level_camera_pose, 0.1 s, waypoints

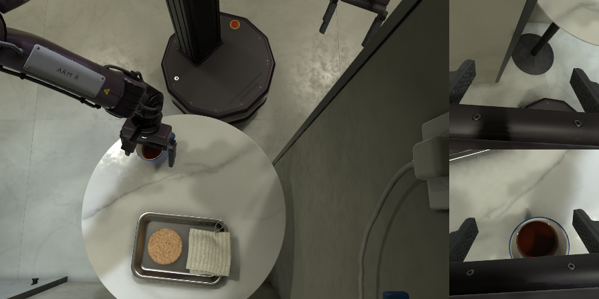R -210 926 157, -12 88 -45, -97 0 26, 110. L 297 838 454, -30 66 -69, -95 -22 21, 110. Camera 1773, -1 98 18, 100 1 0
R448731289488588455403500526110 L574709363470566431405478521110

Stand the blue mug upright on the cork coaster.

R446731300484588456406500534110
